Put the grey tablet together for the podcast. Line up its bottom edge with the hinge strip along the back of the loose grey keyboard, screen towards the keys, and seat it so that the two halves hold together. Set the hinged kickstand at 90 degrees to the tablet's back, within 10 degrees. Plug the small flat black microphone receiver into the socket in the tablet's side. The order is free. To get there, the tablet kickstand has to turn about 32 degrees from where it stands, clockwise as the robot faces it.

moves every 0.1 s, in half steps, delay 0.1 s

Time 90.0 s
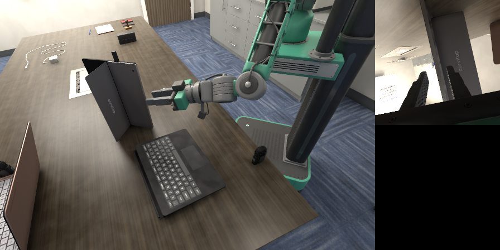C545 R458605392407526528471500404036e566529411

R423508523505500519500
R424504521505500519500
R428502522505500519500
R431504521504498517500
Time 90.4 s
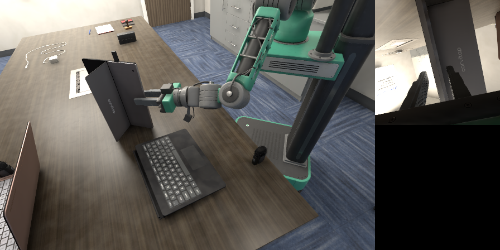C545 R445607396405515529471500404036e559542412

R443504517503498511500
R457500513
R475498506501498503500
hold
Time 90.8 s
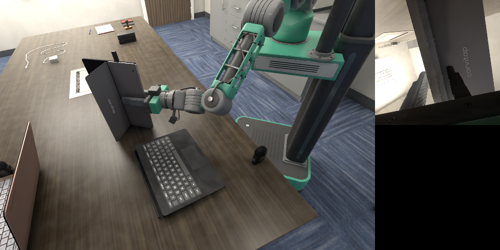C545 R433607400405507529471500404036e553552415

hold
hold
R500500500500500500464
hold
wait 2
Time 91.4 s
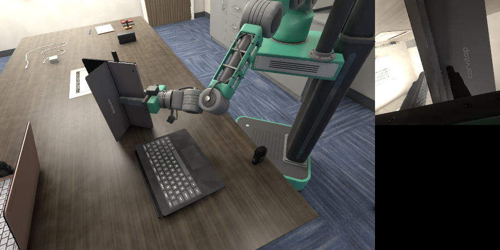C545 R432607400404506528472500404036e553553416

R500500500
hold
hold
hold
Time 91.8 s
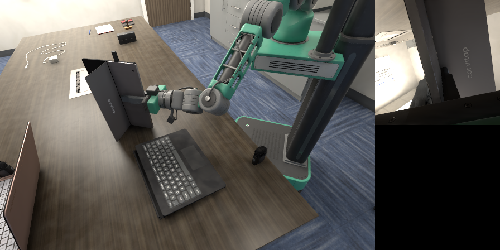C545 R432607400404506528472500404012e553553416

hold
hold
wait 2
R501476491493500496500
R502454482487500490500
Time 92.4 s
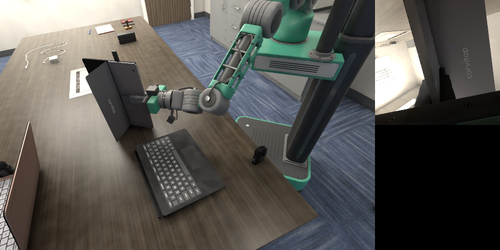C545 R432607400404506529471500404008e553553416

R504436467477498484500
R509436463471498482500
R510442457470498479500
R511450455470500479500
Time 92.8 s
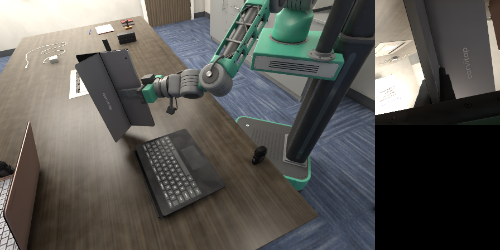C545 R433597394406524525472488405008e554535416

R512462453470500479500
R513472452470500479500
R516480451471500478500
R518488452471502478500
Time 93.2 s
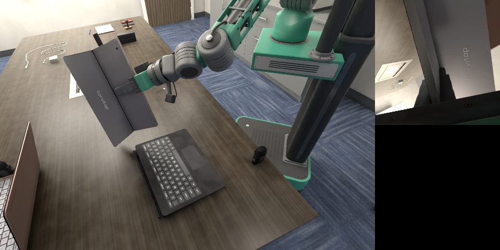C545 R435591384412545517468473409008e557522419

R520494451471504478500
R523498451471504478500
R525502447471506478500
R527504448473506479500
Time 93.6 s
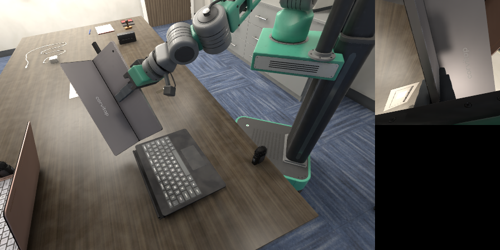C545 R440591373423563508460461417008e557517421

R531512446471508478500
R532514444471508478500
R535516444471510478500
R537522443473510479500
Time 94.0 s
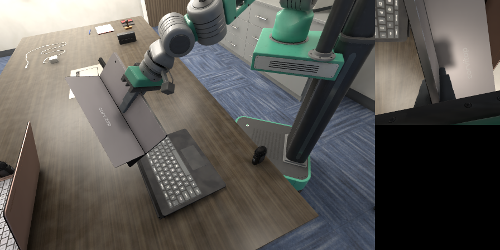C545 R446595362436577498447454429008e556518420

R540522442472510481500
R543528442470510479500
R543534442470512479500
R543540442471512478500
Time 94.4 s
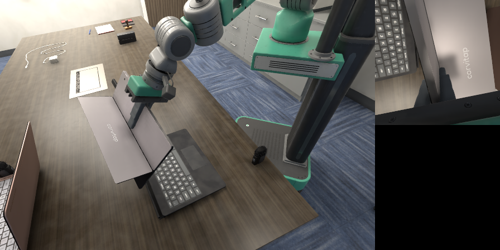C545 R454601350448585486434450444008e555520420

R543548442472512481500
R542550446472512481500
R529532464481508488500
hold
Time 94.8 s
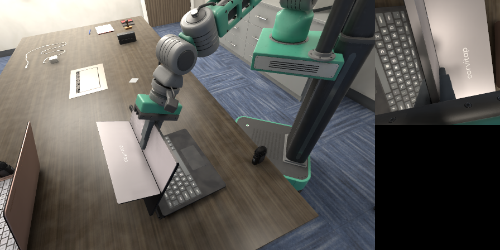C545 R462611339460588474422452460008e553525420

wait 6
R500494500
hold
hold
R502510501498500503500
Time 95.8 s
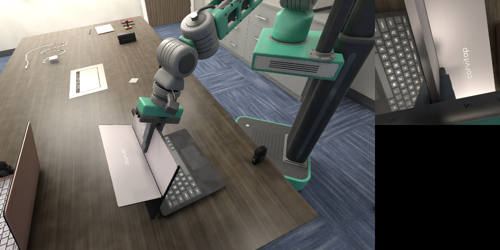C545 R462612338460588473422452460008e553526419

R506526501
R517526506498496499500
R527508510498490499500
R538496519501482498500
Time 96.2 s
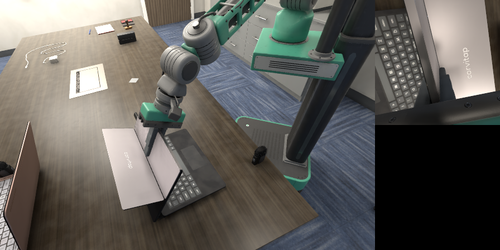C545 R464617338460587472422451460008e553526419

R549494523504474498500
R554494526507468493500
R553494528506466494500
R551494531506466494500
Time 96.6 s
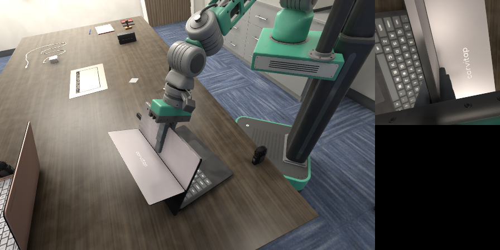C545 R472617342467588467429454447008e555517424

R550494533506468494500
R548492536508468495500
R544492539508468495500
R543492541508468495500
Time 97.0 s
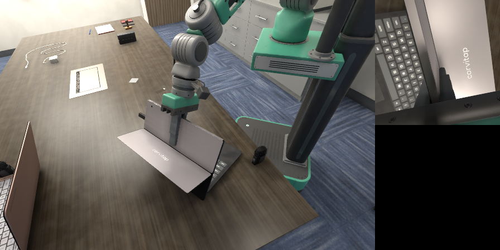C545 R483616348479591464442459429008e556510430

R541492544508468495500
R538492549507470497500
R537492558508474495500
R532492574510488495500
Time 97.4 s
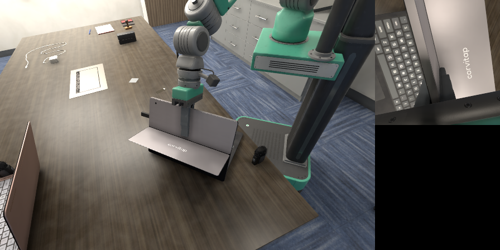C545 R491616357490593465460464416008e557505434

R528492585510502495500
R523492592510516495500
R524492595511522493500
R527494594513524494500
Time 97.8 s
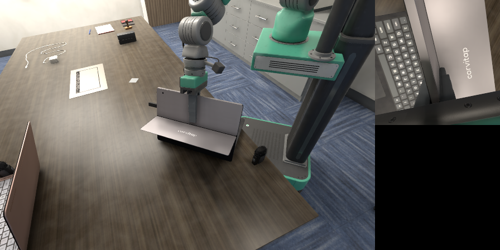C545 R497615373493595471460471413008e561497441

R528494588511524493500
R526494572509520494500
R520492555509514494500
R505480522511508493500
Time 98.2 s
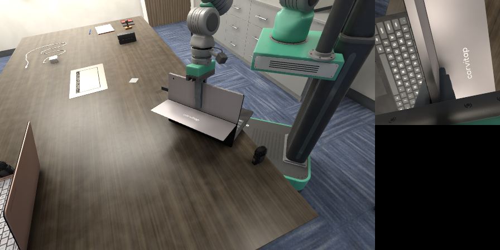C545 R503614390493598479445479419008e566490448

R491468495515504491500
R481468474518500485500
R481480474523500481500
R479490473528500482500
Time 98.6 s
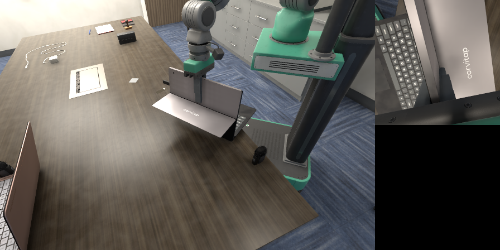C545 R503610392501600490441493420008e564492445

R482494472528500482500
R482496472529498480500
R481496477528500482500
R491496485517500487500
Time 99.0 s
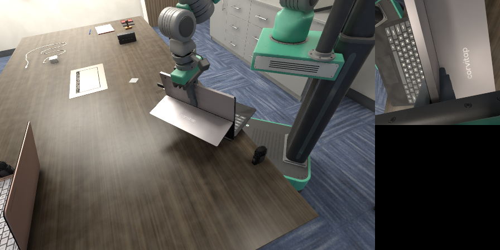C545 R499609386516598511442519421008e554507433

hold
hold
hold
R496506500503500499500
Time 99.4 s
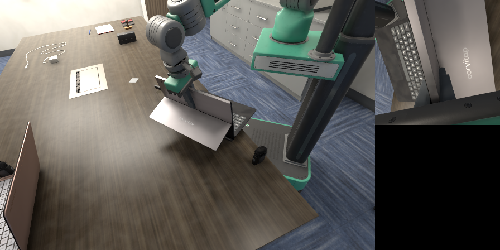C545 R497610385522596518443528423008e551515428

R493518500504500498500
R497520501
R499512502
R504508505
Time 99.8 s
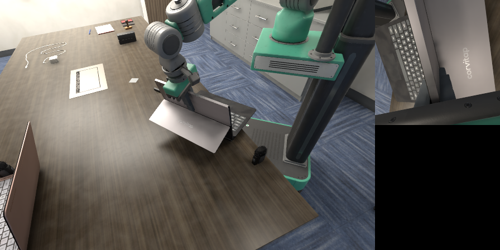C545 R496613384523595520443530423008e550519427

R504510505
R504512505
R506518506
R506524509
R506526509
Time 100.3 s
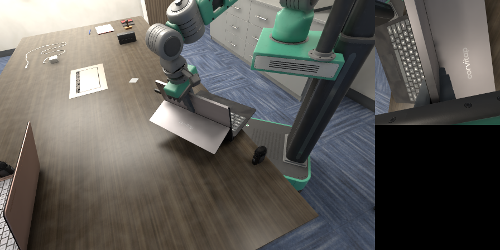C545 R497614385522596520443529423008e550519427

hold
R506520506
R502506504
R500492500
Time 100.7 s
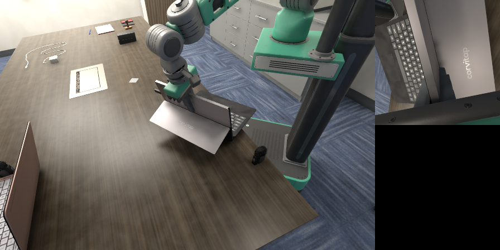C545 R497614385522595520443529423008e549519427

R498484499
R498476496
hold
hold
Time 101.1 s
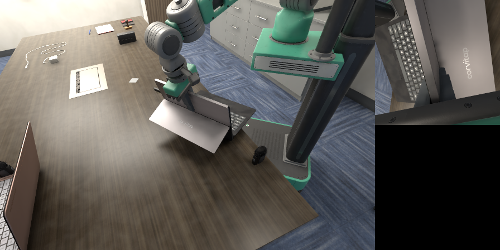C545 R496612384522595520443529423008e550519427

hold
R500492500
R498492499
R489498495497498501500
R478504489491494504500
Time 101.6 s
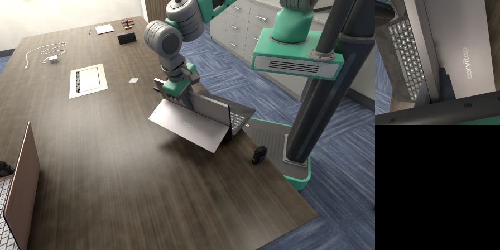C545 R496612384522595520443529423008e550519427

R460500480486490508500
R450492474482488510500
R442486469481488512500
R445488471481488512500
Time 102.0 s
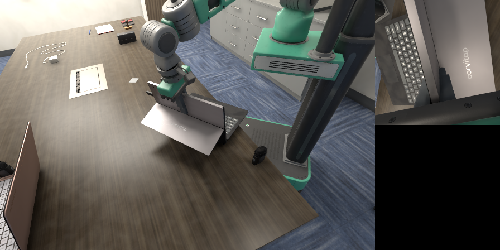C545 R489613381516598513446520418008e548521428

R464490482487492506500
R485492493
hold
hold
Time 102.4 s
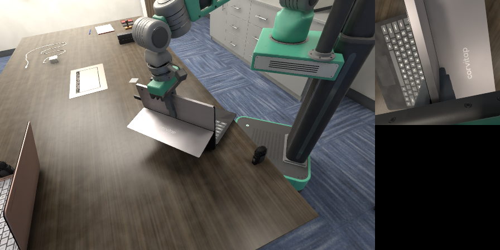C545 R481612377510599505450509414008e545523429

R502494501
hold
R502494504
hold
